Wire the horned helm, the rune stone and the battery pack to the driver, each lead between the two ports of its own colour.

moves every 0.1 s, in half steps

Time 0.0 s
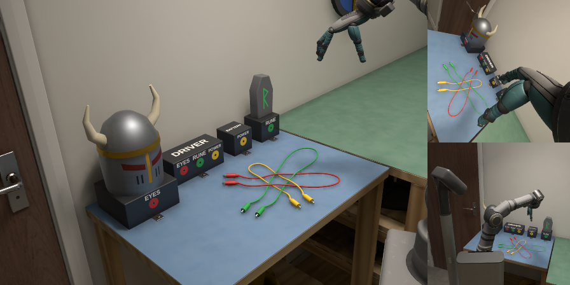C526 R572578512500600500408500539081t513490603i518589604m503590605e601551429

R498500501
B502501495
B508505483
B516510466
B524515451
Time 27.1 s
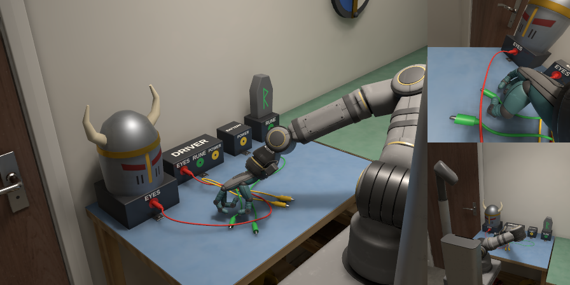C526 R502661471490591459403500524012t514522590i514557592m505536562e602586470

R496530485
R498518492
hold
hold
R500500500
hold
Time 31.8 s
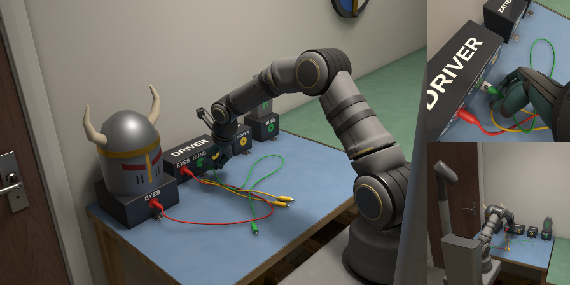C526 R487656524436577492561556557002t516528591i516547592m505537553e550570460

R499500502500500500500t501515491i503485489
Rt500511494i502489493m500501499
hold
hold
R499500504502494501500
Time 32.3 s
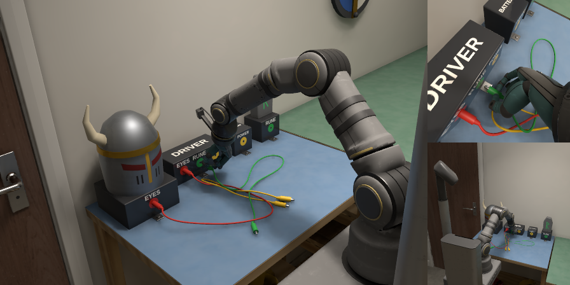C526 R487656524436577492561556557003t515528590i517547592m505539552e550570460

R498500507503488503500
R498500509
hold
hold
hold
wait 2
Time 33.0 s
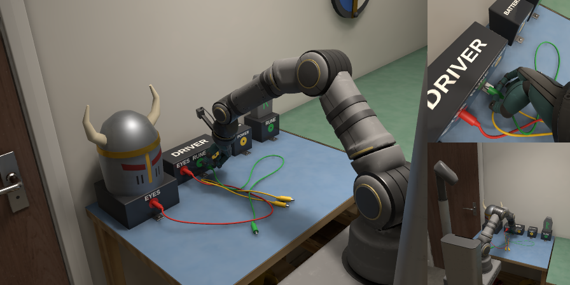C526 R486656525436576490557556560003t515528590i517547592m505539552e551570461

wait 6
R498498501494502493500t502511494m500499501
R498498501488502487500
R497498503483504484500
R497500505484504486500
R495500505
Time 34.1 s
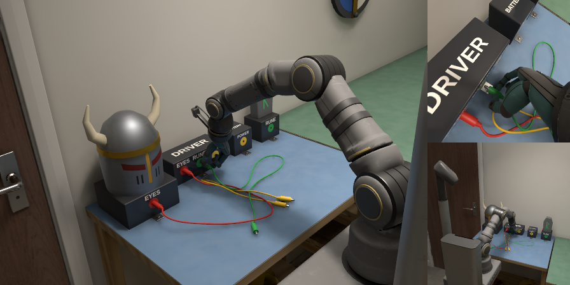C526 R486656525442580485563556554002t515528590i517547592m505538553e548574463

R494500508
R492498508
R492498510
R491498507
Rt502513493i501487491
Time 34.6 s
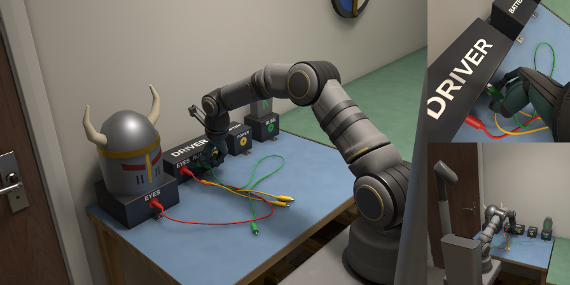C526 R485656526443581483564556553002t515528590i517547592m505538553e546577465

Rt503516491i502484488
Rt504518490i503483487
Rt504520488i504481486
Rt504523485i505479483
R500500506502496501500
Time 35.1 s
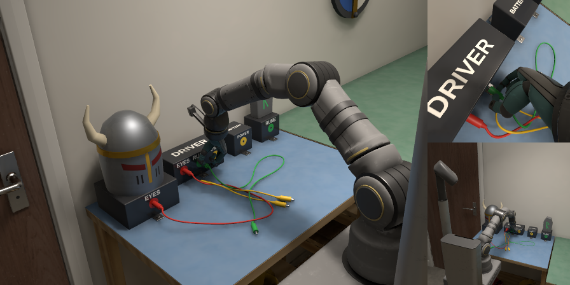C526 R484656526443581483564556553002t515528590i515547592m505538553e546577465

R498502509505492503500
R495502512505492505500
R491500513503494503500
R491500511
hold
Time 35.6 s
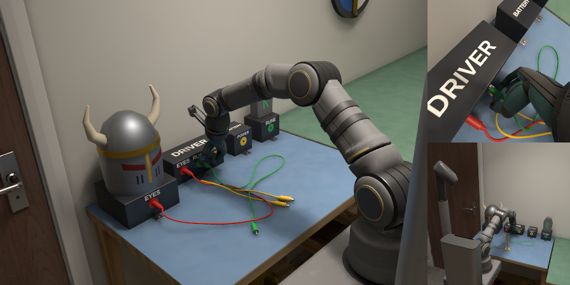C526 R484657527443580483560556557001t514528590i515547592m505538553e547577465

hold
R489498507500502500500
R488498508498504501500t506524483i506478480
R486498510i506477480
R486498510
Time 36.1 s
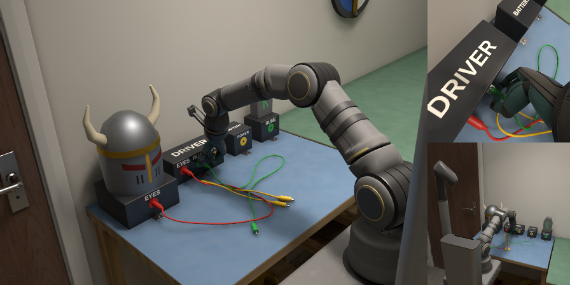C526 R484657527443580483561556555001t513529590i515547592m505538553e546578465

R487498512500500500500t505524482i506477479
hold
R493498506
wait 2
R495498504t502513492i503486491
R498500501500500500500t500499500i500499500
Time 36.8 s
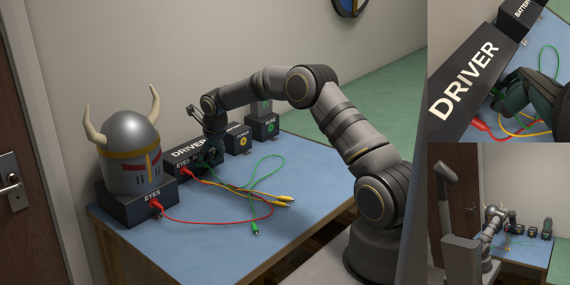C526 R483656528443580483562556555001t513529590i515547592m505538553e545579466

R500500500i500501500
R501498498t500498500i500501500
R510486499t501498500i500502500
R521472500500494500500t501497500i500502500e522482498
R525468499506478498500t500493500i499509499m500499504e530476496
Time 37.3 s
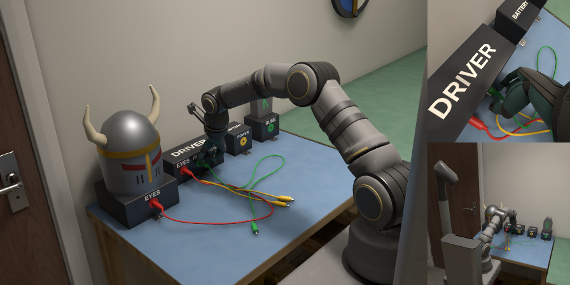C526 R484654528443580482561556556006t514526590i515550593m505538553e547577465

R524472496512456497500t500495500i499508499m500500505
R522478488516440498500i499505499m500500505
R524480483518430497500m500500505
R528480474519428501500t500501501m500500504
R528482467519426503500m500500504
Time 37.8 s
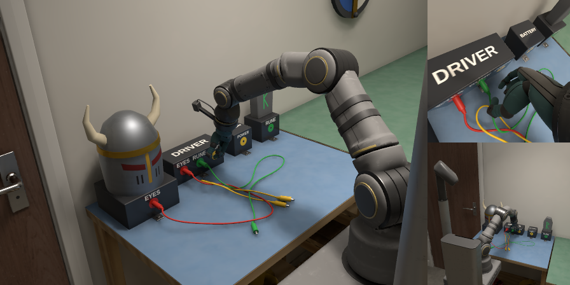C526 R489650525453584471536548580014t514521590i514558592m505537559e556570463

R530484457518426505500
R532486450519426507500
R532488442517426510500
R534492435516426512500e582484488
R534496428512426513500
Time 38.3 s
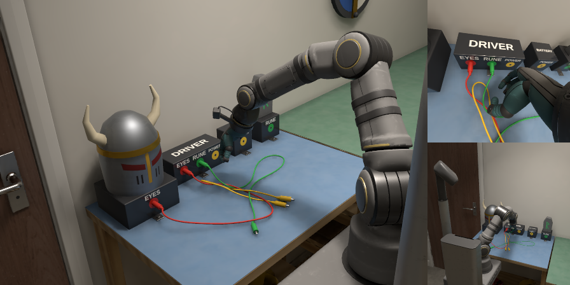C526 R497646513470587460478534591013t514522591i514558592m505537562e570563458

R535498422511426516500
R533500418509424516500
R534504414507424519500
R534506412505424519500
R531510410501426520500
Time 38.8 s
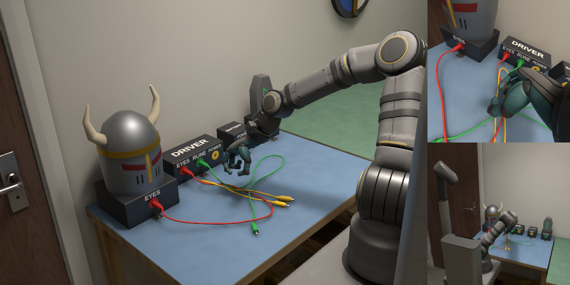C526 R505647496483588455432522570013t514522591i514558592m505537562e590566459

R528512413500426521500e583570531
R525518416498426521500
R523522425495426520500
R519524435493430519500
R513524449492438515500
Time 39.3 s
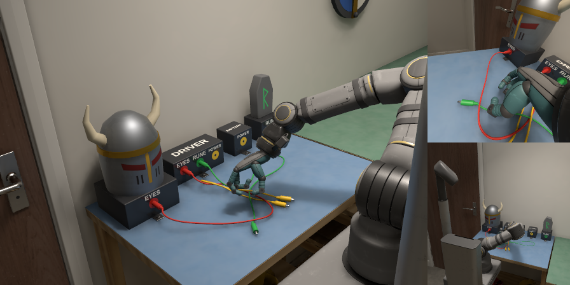C526 R512651476498586449401507516013t514522591i514558592m505537562e604582466

R508522462493448512500
R504518476494460508500
R503512487495472505500
R500506494497484503500
hold
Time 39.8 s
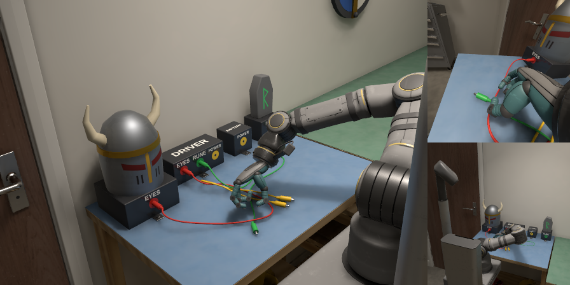C526 R514655470508584446401500486013t514522591i514558592m505537562e603591472

hold
hold
R500500500500500500500
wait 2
R500512492
R502526483
R503540472
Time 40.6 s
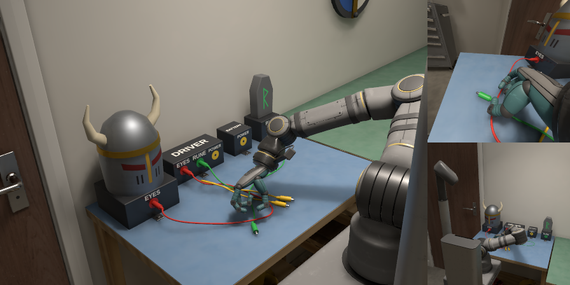C526 R514657468509584446401500485013t514522591i514558592m505537562e603592472

R503544472
R503540474
R503530481
R501518487
hold
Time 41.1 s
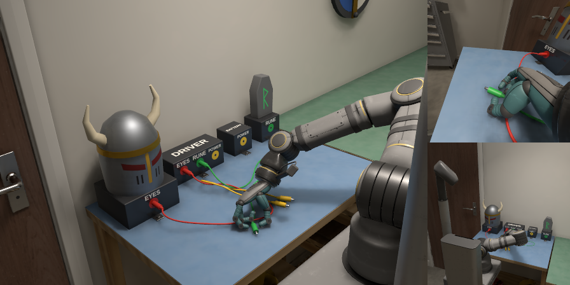C526 R514665463508584446401500485013t514522591i514558592m505537562e603594473

R499502498
R500500500
hold
hold
hold
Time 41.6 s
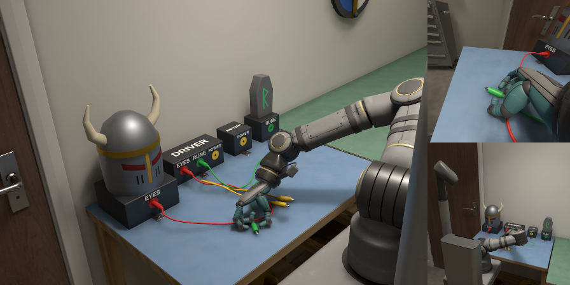C526 R514665463509584446401500485013t514522591i514558592m505537562e603594473

R500500500t501504500i501495500
R501500498
Ri501495500
R500500500t500502499i500495500
Ri500495500
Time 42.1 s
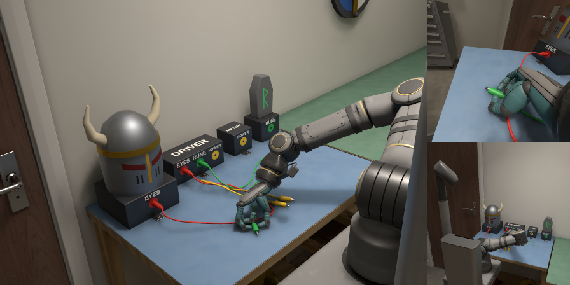C526 R515665463509584446401500485005t514526590i515551592m505537562e604594473

Rt500502500i500495500
Rt500503500i500495500
R500500500t501503499i501496498
Rt502512493i503488492m500500498
Rt503520487i505482485m500500497
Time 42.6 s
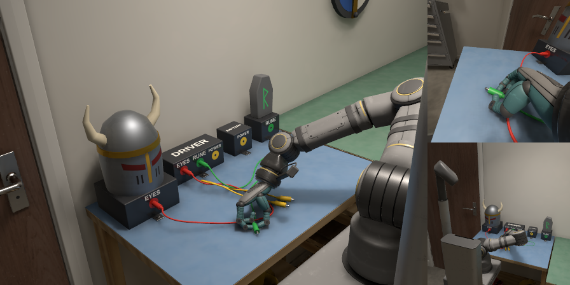C526 R515665463509584446401500485002t515527590i515548591m505537562e604594473

Rt503521486i505481484
R501498502t503521487i505480485m500500497
R501484504500502500500t502517490i504483489
R502470508500508500500t501513493i503487492m500500497
R505466511500526500500t501510494i503488493
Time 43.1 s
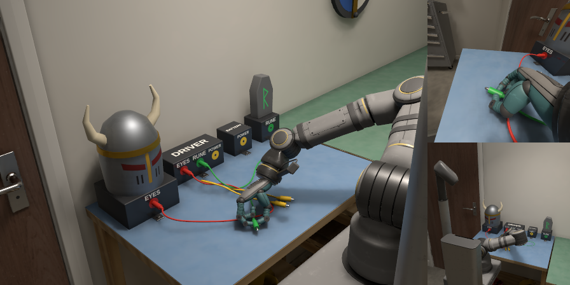C526 R515662463507584446401500488002t515528590i515548592m505537557e604593472

R509472516500544500500m500500497
R511476526500562500500
R516476537502570499500
R521476552502574499500t501512494m500500498
R526478563502576499500
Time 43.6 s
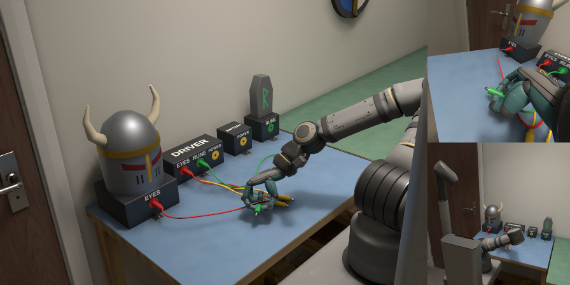C526 R517656471481585450407500536002t515528590i515547592m505537554e613583459

R530480579502576499500
R533482590502576499500
R537486606502576499500
R541488617502576499500t501513494i503487492m500501499
R543492627502574499500t502516492i504485490
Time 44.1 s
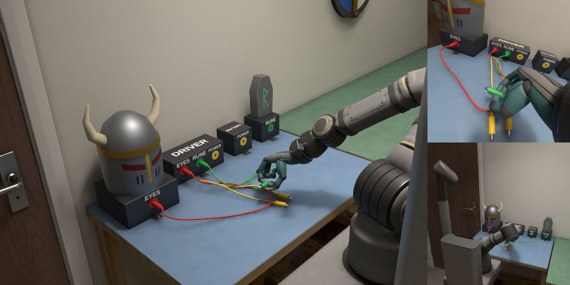C526 R525653494457585470443500582002t515528590i515547592m505538553e614572448

R543494633501572498500t502518490i504483488
R542498636501568498500t502520488i504481486
R542500638501566498500t503522486i505480484
R540502638501564498500t503524484i505478482
R540502638501564498500
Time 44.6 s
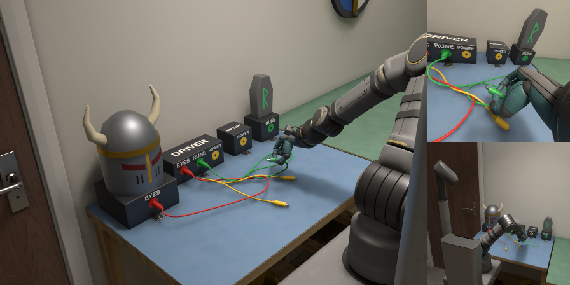C526 R534653525448585495492501600002t515528590i516547592m505538552e600565451

R538504639501564498500
R536506637501564498500
R532508630501562498500
R527508621499560496500
R524508610499558496500
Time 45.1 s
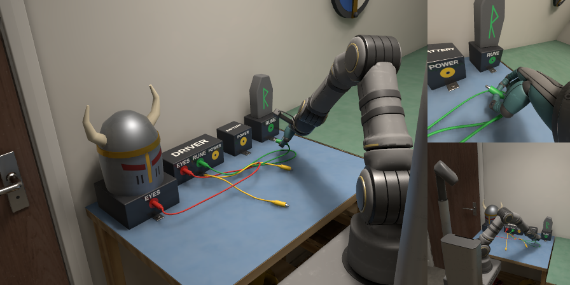C526 R542655555452586518539502592001t515529590i516547592m505538552e574565461

R517508601501556496500
R511506592503554495500e330586516
R503502578503550495500e351602510
R497500563503544495500e383606505
R490502548501528498500e427588508
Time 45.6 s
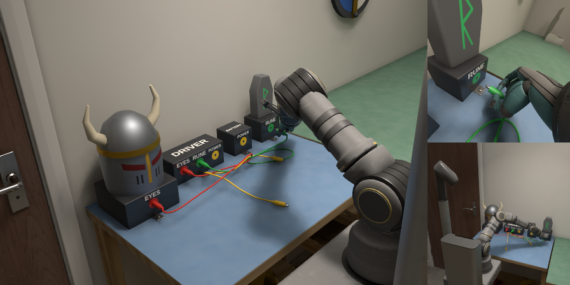C526 R545656573464587535571501571001t515529590i516547592m505538552e541583465

R489506536e466562513
R494506522502504499500e491532511
R499504511
R501500504
hold
hold
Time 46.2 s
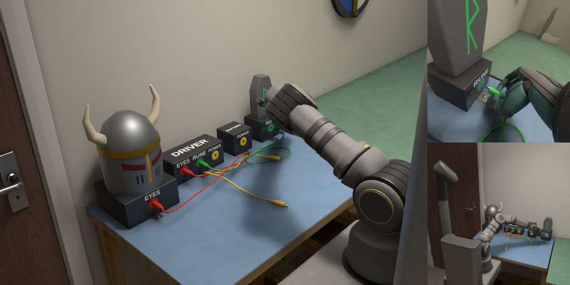C526 R543656577466586537573500568001t515529590i516547592m505538552e536591467

hold
hold
R502500506492498492500
R500502508484494486500
R499502513480494481500
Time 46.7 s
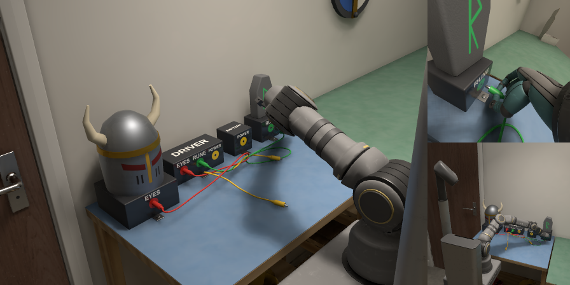C526 R543657578469589533572500569001t515529590i516547592m505538552e536593468

R497500511483494484500
R495498512489496489500
R492498510
R490500509
R490500509
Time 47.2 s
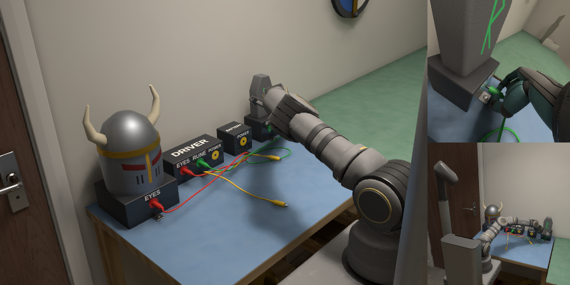C526 R542657580475594524570500571001t515529590i516547592m505538552e538598471

R493500506
hold
hold
hold
R491500505500502500500t505525482i506477480
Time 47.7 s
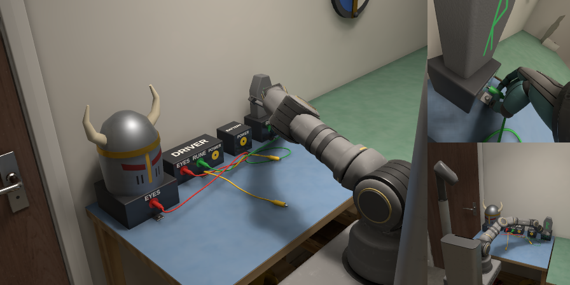C526 R542657580475594524570500571001t515529590i516547592m505538552e538599472

R487500506
R482500509
R480500510i506476480
R482500509
hold
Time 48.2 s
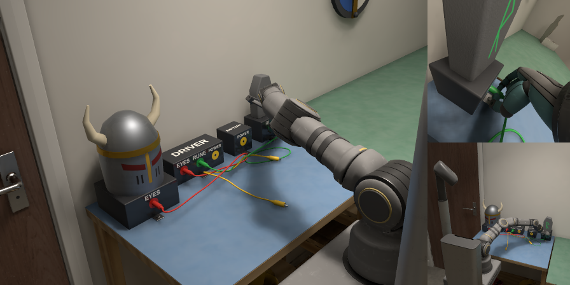C526 R540657581476594524572500570001t515529590i515547592m505538552e539601473

hold
hold
R493500504t502514492i503486491
R497500503500500500500t501500500i500499500
R500502500t500499500i500501500
R503500497t500498500i500501500
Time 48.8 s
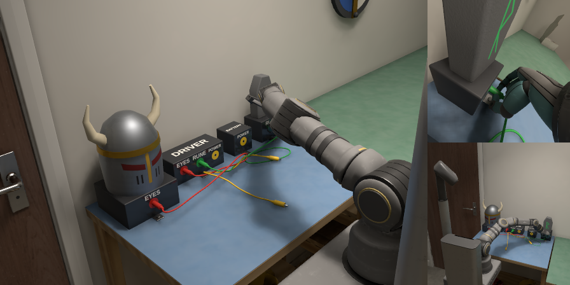C526 R540657581476594525572500570004t515527590i515549592m505538552e539601472

R504484493498498499500t500498500i500501500
R505468488497496497500t500498500i500502500
R503454481486488485500t499492501i499509499m500499504
R496454472474478472500t499495500i499508499m500499505
R484458457464470458500t499498500m500500505
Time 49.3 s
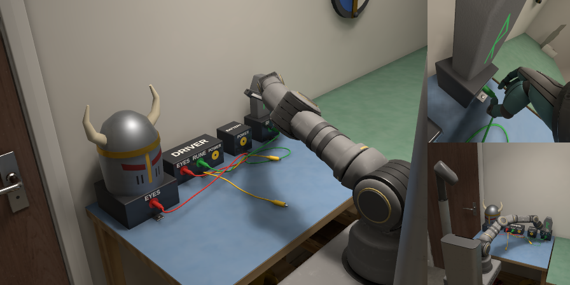C526 R541650577485598513565500576014t514520590i514557592m505537556e539597471

R469468440461464450500t500501500i500501500m500500505
R453482420462462446500m500500505
R442498408466462443500m500499504
R439516405470464442500
R445528412474466443500
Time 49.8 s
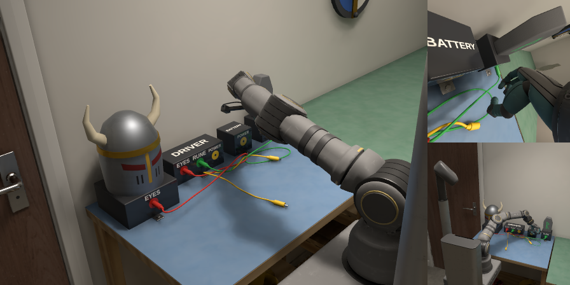C526 R531648558527596488541500591013t514521591i514557592m505536562e530595464

R460536430478470450500
R478534450482476457500
R492526471489482468500
R500520485494488477500
R503510495497492488500
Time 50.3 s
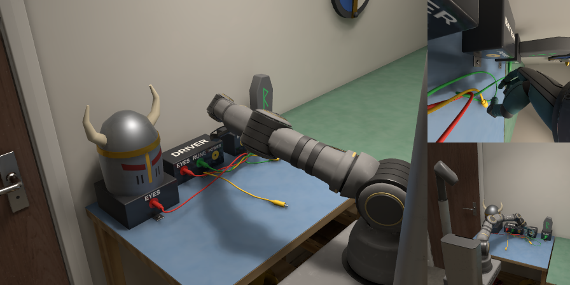C526 R528654549555582486525500597013t514521591i514557592m505536562e522599456

R504506499
hold
hold
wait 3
R509500493502490508500e489478476
R516502489503480518500e486456458
